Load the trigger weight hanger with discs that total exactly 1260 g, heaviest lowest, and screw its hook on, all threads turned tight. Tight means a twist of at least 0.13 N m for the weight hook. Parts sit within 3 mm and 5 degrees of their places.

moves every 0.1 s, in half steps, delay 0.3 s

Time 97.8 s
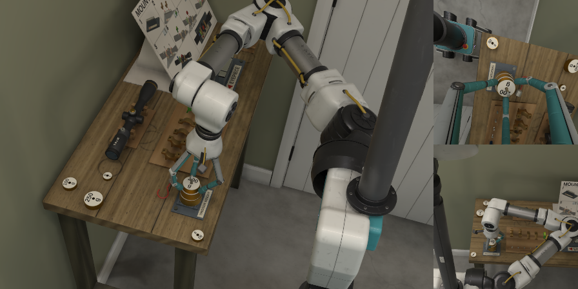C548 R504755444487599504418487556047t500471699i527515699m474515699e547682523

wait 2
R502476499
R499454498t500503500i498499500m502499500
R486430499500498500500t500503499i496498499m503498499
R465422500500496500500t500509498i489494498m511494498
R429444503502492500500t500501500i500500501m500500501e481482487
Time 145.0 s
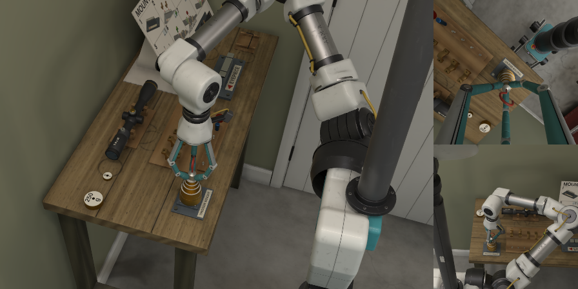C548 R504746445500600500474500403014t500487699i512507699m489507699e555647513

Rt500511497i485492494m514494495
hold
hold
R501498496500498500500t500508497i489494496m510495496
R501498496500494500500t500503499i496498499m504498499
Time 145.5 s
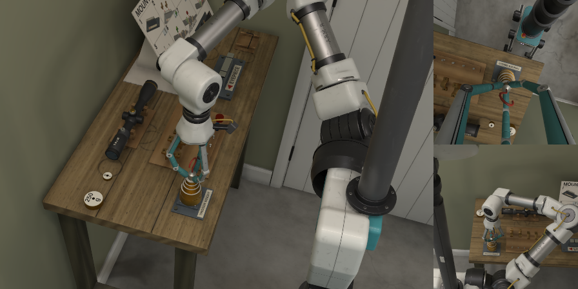C548 R504746445500600500450500413014t500488699i512507699m489507699e556645511

R501496496500480500500t500499500i501500500m499500500
R501496496500462500500t500499500i501501500m499501500
R501498496500426500500t500498500i502501500m499501500
R501498496500394500500t500498500i502501500m499502500e498530518
R501498496500370500500t500496500i503502500m497503500
R502498499502358500500i502501500
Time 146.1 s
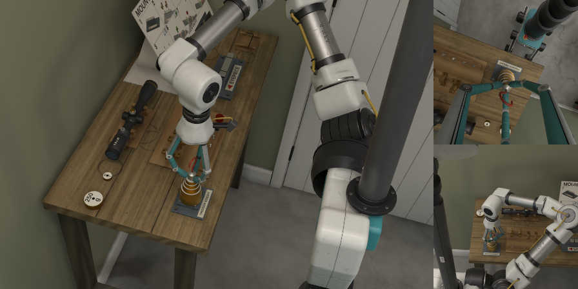C548 R504745445500600500466500406018t500485700i514508699m486507700e555647512

R500498498502354500500
R502498499502352500500t500499500m499500500e496536517
R500498498500352500500
R500498498500352500500
R501498496500352500500e498532516
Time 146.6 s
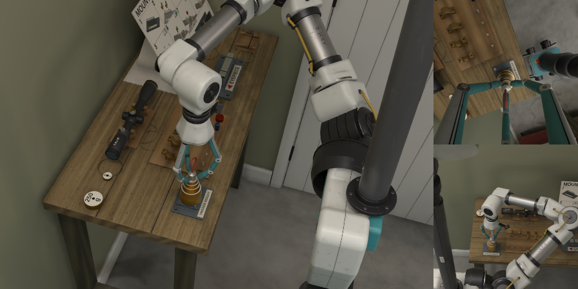C548 R504745445500600500556500417026t500481700i516510699m483510700e553653515

R503498497500352500500
R501498496500350500500
R502498499500350500500i501500500e499530512
R500498498500352500500
R500498498500352500500
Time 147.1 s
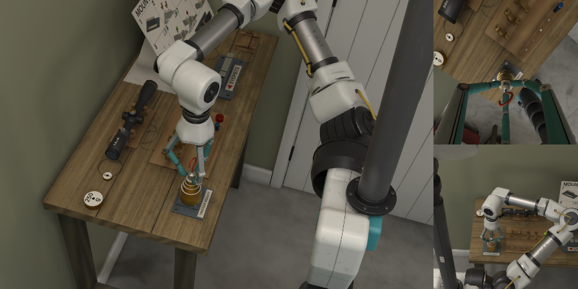C548 R504745444500600500600500503026t500481700i517510699m483510700e552659518

R501498496500352500500e498526510
R500498498500352500500
R502498499500352500500
R503498497500352500500e501524511
R503498497500350500500
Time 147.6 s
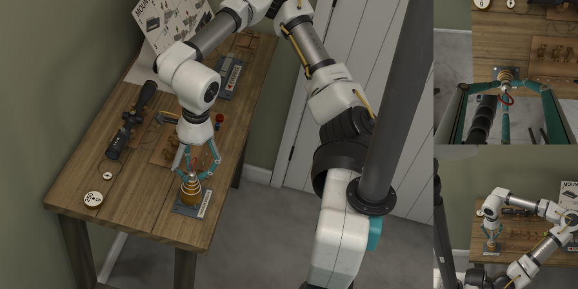C548 R504745445500600500551500586026t500481700i517510699m483510700e550664519

R501498496500350500500
R501498496500350500500e501524511
R500498498500352500500
R500498498500352500500
R500498498500352500500e503524511
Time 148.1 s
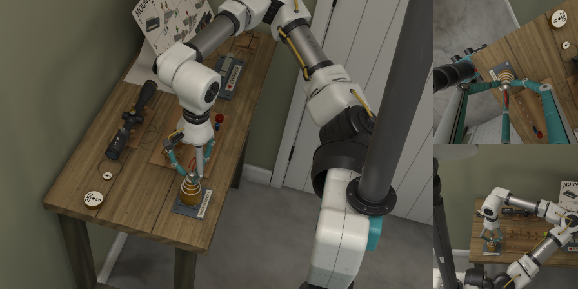C548 R504745444500600500454500589026t500481700i517510699m483510700e549669520

R500498498500352500500
R502498499500352500500t500503500i497499500m503498500e502522507
R503498497500352500500t500505500i496498500m505497500
R501498496500358500500t500505500i496498500e501518504
R501498496500396500500t500504500i496498500m503498500
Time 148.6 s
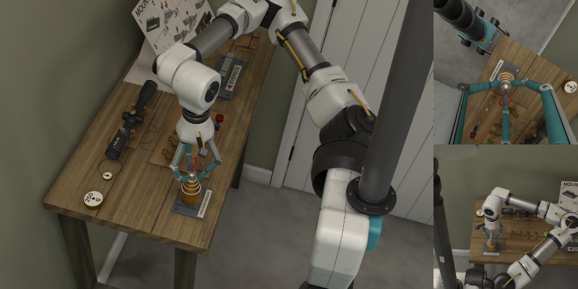C548 R504745445500600500400500508025t500481700i517509699m484510700e548673521

R501498496500444500500t500504498i495497498m506497498
R501496496502496500500t500508497i491494496m511495496
R501498496502536500500t500507497
R501496496500578500500
R501496496500610500500e512486503
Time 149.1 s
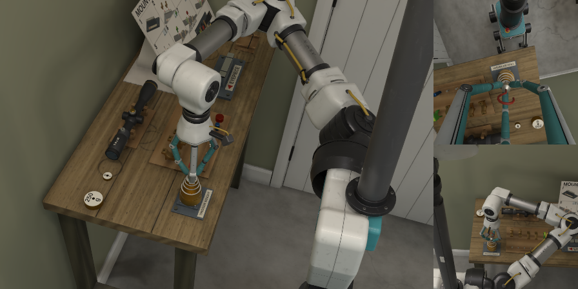C548 R504746445500600500414500448016t500486699i512508699m487506700e547675521

R501496496500634500500i492496497
R501496496500642500500t500507498i490496497m510494496
R501496496500646500500t500506498i491497497m508495497e514486503
R501496496500648502500t500507498i490496497m509494496
R501496496500648502500t500508497i489496496m511494495e515480499
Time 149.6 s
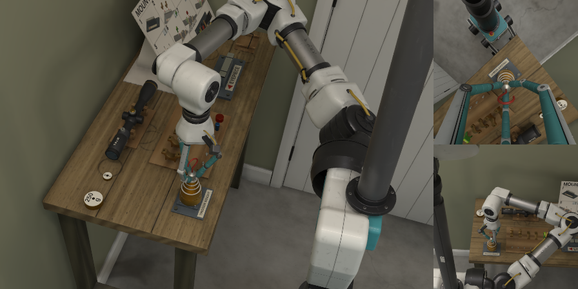C548 R504746445500600500401500515015t500487699i513506699m488507699e548672521

R501496496500648500500t500509497i487495495m512493495
R501496496500648500500
R500496498500648500500t500509497i487494495m512492495e513482499
R500496498500648500500
R500496498500648500500e515476498
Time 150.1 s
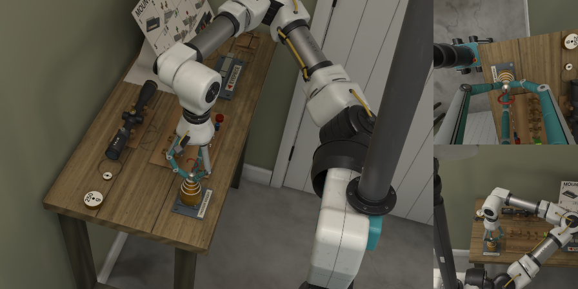C548 R504746444500600500460500592014t500487699i513507699m488506699e549668520

R500496498500648500500
R500496498502648500500
R500496498502648500500e511478497
R500496498502648500500
R500496498500648500500
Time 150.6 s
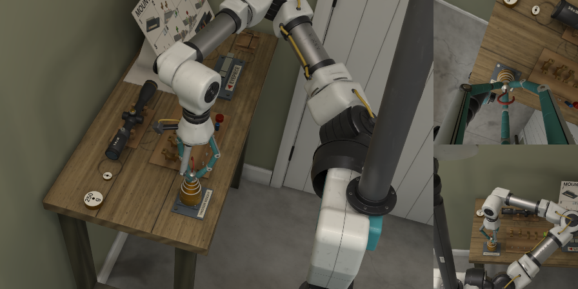C548 R504746444500600500556500583014t500487699i512507699m488506699e550664519

R502496499500648500500e515478498
R502496499500648500500
R502496499500648500500e515470491
R503496497500648500500
R502496499502648500500
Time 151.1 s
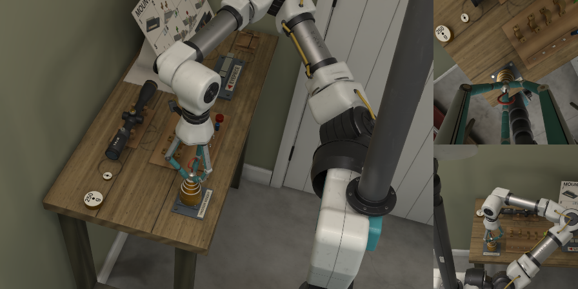C548 R504746445500600500600500498014t500487699i512507699m488506699e552659518

R502496499502648500500e511472490
R502496499500648500500t500507498i489496496m511494496
R503496497500648500500t500508498i488495496
R503496497500648500500t500509497i487494495m513493495e513470489
R503496497500648500500
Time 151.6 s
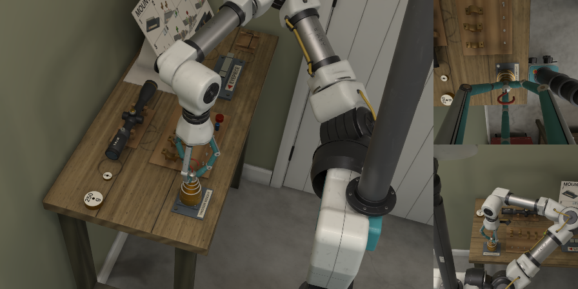C548 R504746445500600500551500414014t500487699i512507699m488506699e553653515

R503496497500640500500
R503496497500602500500e511476488
R503496497500560500500
hold
hold
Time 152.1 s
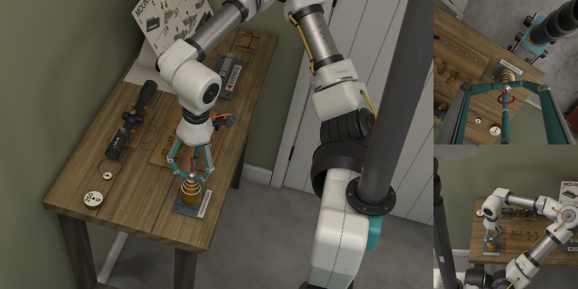C548 R504746445500600500460500408014t500487699i512507699m488506699e555647512

hold
hold
R501496496500498500500t500506498i490496496m510494496
R501496496500494500500t500502499i497499499m503498499
R501496496500482500500t500499500i501500500m499500500
R503496497500462500500t500499500i501501500m499501500
